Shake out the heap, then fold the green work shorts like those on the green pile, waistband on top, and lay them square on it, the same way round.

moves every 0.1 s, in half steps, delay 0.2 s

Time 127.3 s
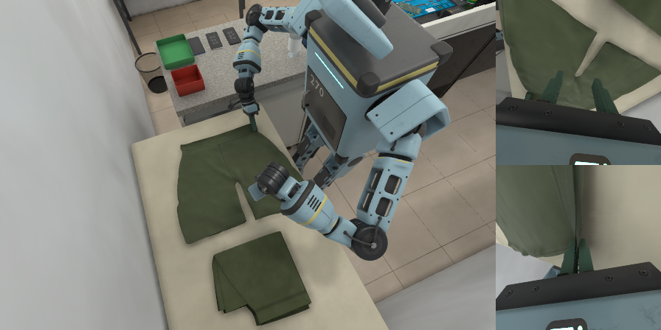C561 R502759442522582447469558576004e507677536 L507713337486597520417500444050e578686292

R500500500
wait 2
R500500500 L520510501498502498500
L540520500496504498500
L558530502494506496500
L568538505492508494497
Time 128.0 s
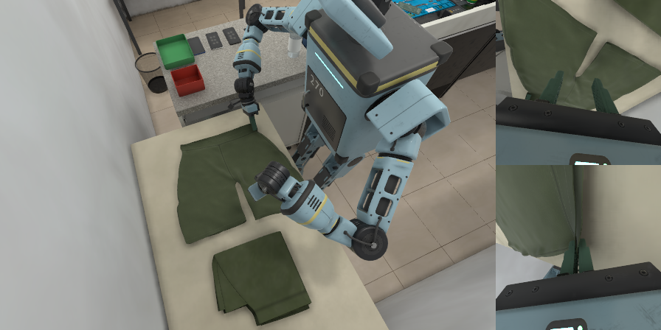C561 R502759442522582447469558576004e507677536 L507713337487597520417500444050e579686291

L570542507492510494500
L570542509492510496500
L568542509492508496500
L568544511492508494500
L566544511494508494500
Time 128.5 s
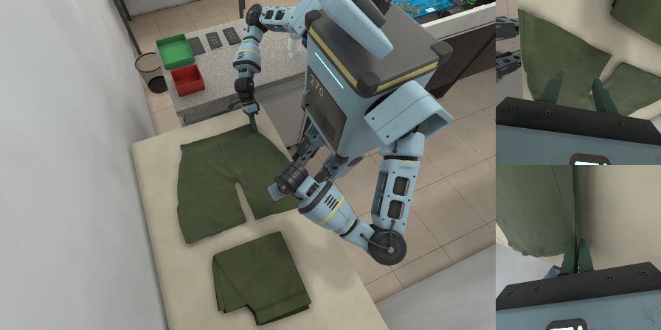C561 R502758442522582447469558576004e507677536 L526724339492599513413499451050e592687288

L567546513494508494500
L565546516492508494500
L563546518492506496500
L561548520494506498497
L557548522496506498500
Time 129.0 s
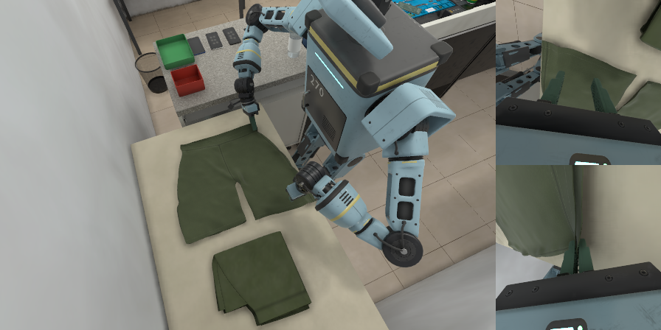C561 R502758442522582447469558576004e507677536 L545737342497600506409500458047e603689288

L551546522496504498500
L543540520496502498500
L533530517496502498500
L523522513496502498500
L512512508
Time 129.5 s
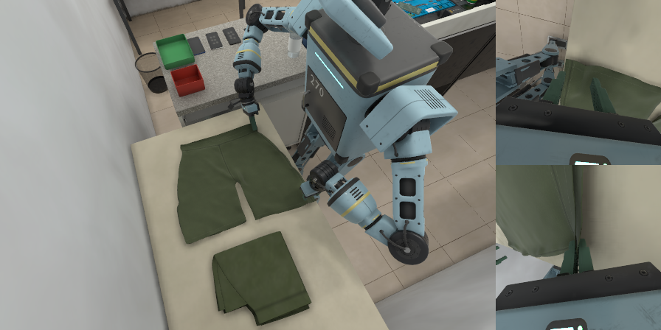C561 R502758442522582447469558576004e507677536 L560749348499600502407500462044e611692290

hold
hold
hold
L500508500
L500516500
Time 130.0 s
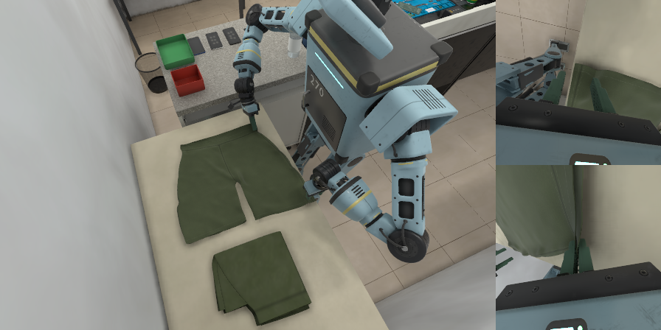C561 R502758442522582447469558576004e507677536 L563752350500600500407500463044e612694291

L500524500
L498526500
L498524500
L498522500
L500518500
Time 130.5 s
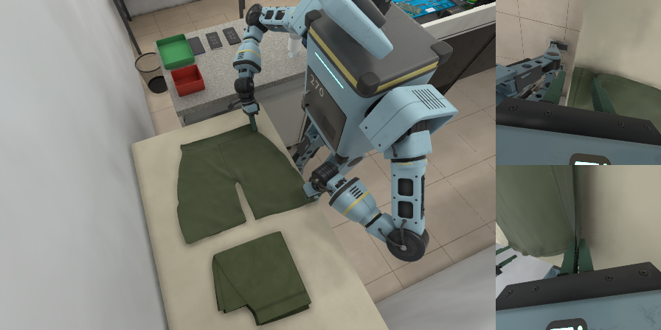C561 R502758442522582447469558576004e507677536 L563758350500600500407500463044e613695292

L500512500
L500506500
hold
hold
L500504500500500500489
hold
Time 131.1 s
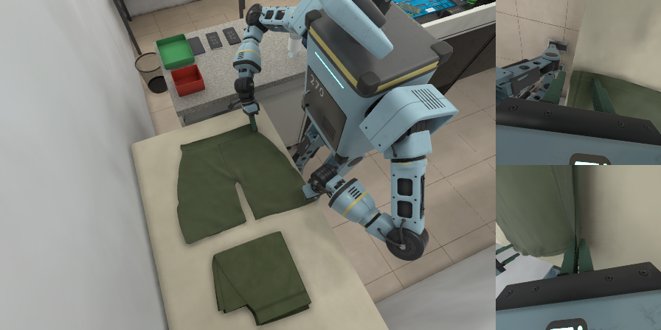C561 R502758442521582447469558576004e507677536 L563761350500600500407500463044e613696293

hold
L502504500
L502504500502500498490
hold
L502504500500500498497
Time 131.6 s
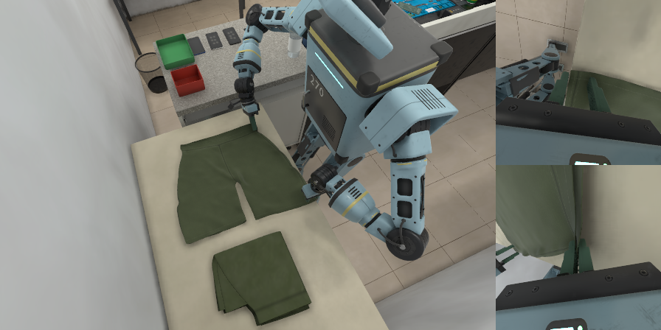C561 R502759442522582447469558576004e507677536 L563761350499600500407499463027e613696293

hold
L502504500500500498490
hold
hold
hold
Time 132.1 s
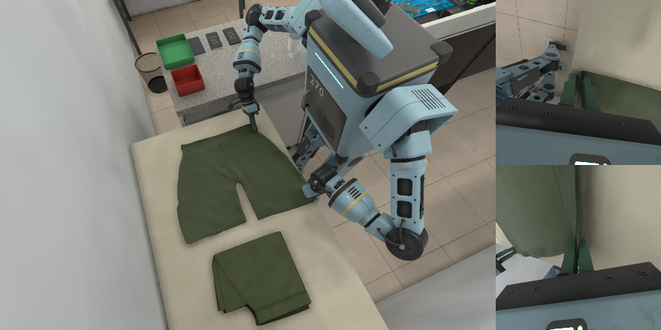C561 R502759442522582447469558576004e507677536 L562761350500600500407500463011e613696293

L504504500502500500494
L504504500502500500494
hold
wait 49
R496494498500506496500 L496492496
R492486498500514490500 L490480494
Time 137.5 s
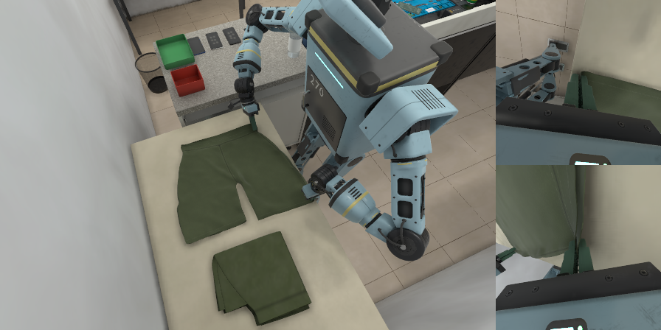C561 R502758442522582447469558576004e507677536 L563761350499600500407500463003e614696293

R488480496499520486500 L482468493
R488478494499522482500 L478460493
R486478495501524480500 L476460491498500500500
R484480495501524478500 L476464491
R484484495499522478500 L474468491498500502500
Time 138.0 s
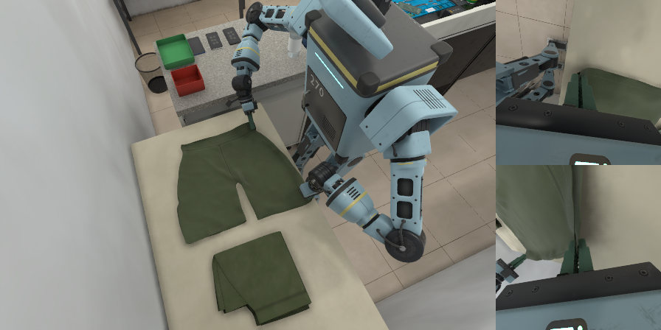C561 R500755441522579443486560579004e508675537 L559754348500600500407500463003e611695292

R484484495499522480500 L474472491
R484484495499522480500 L474472491500500502500
R484486495499522478500 L474472491500500504500
R482486495499522478500 L472474491498500504500
R482484495501522478500 L472474491498500502500
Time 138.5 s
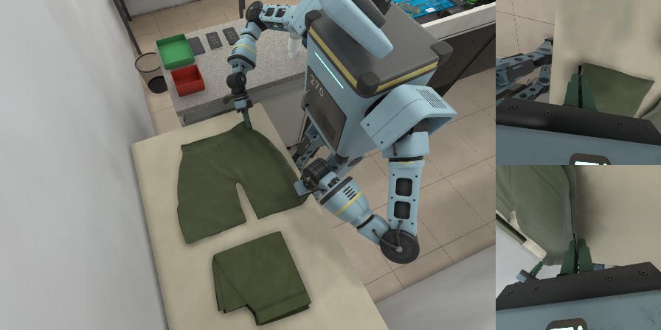C561 R495749439525574438519559578004e507674537 L551744346498600499407497463003e605693291

R480482495501522478500 L468470489498500502500
R480482493499522478500 L467466487498500504500
R478480493501522478500 L465464487498500504500
R478480493503520478500 L463460487498500504500
R476478493503520478500 L461458485498500504500
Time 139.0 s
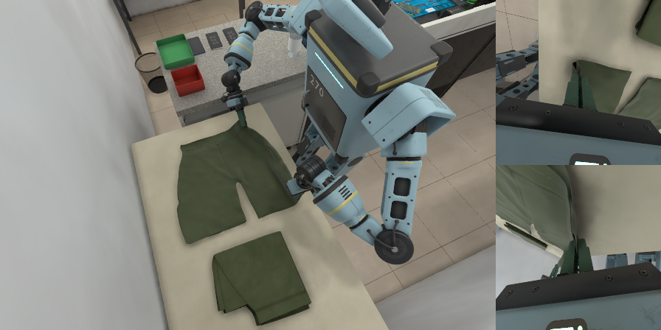C561 R490745437527569432547552571004e507674537 L543736343494600498407494463003e599692290

R474476491501520476500 L459458486498500506500
R472474491501520476500 L457456486498500506500e466480493
R474476491503520478500 L457454486498500504500e461466487
R474476491503520478500 L457454484498500504500e464468491
R474476489501518478500 L457456484498500504500e468466491
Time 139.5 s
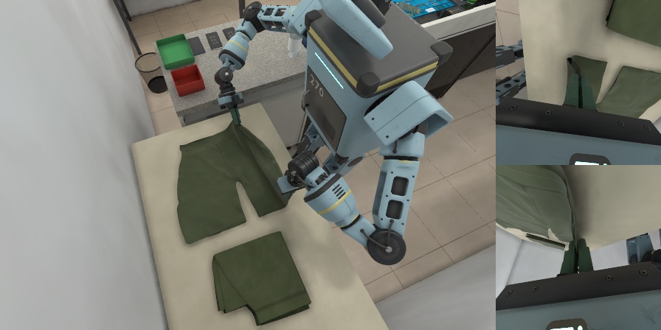C561 R483738435529564429570537561004e505674535 L531724339490599496408489463003e591688289

R474478491503516480500 L457458486498500504500e468462491
R474478491503514482500 L457458486498500506500e468466495
R474478491503514484500 L457460486498500504500e470464493
R474478491505512484500 L455460484498500504500e470464495
R472476491505512484500 L455458484498500504500
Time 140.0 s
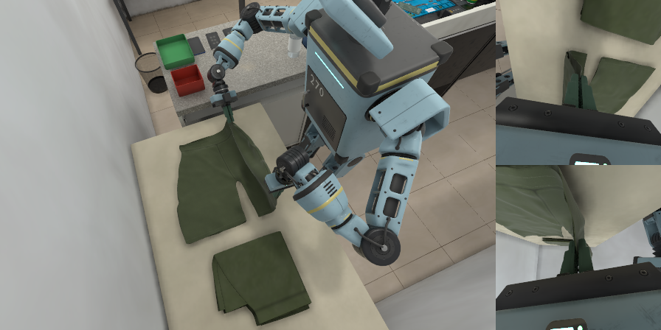C561 R475732432529561426585520550004e502673533 L519712335485599494408484463003e581679287

R474478491503512484500 L457460484498500504500e474470501
R476480491503512486500 L459464486498502504500e476464497
R480482493504510488500 L463468487498500504500e480470499
R484488495502508490500 L474478491
R488488496502506492500 L482482493500500502500
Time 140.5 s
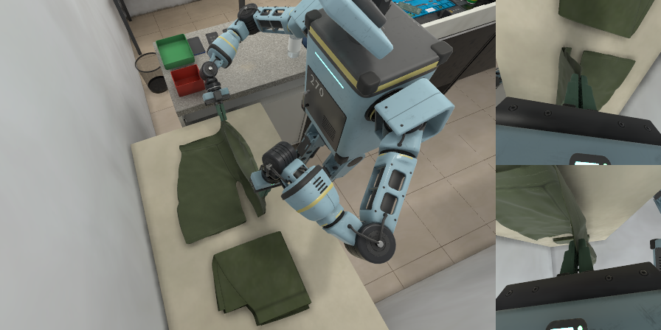C561 R468726430529559425592505540004e498672529 L507701330482598493409481464003e573669286

L490492496
L496496498
R500500500
L500500500
hold
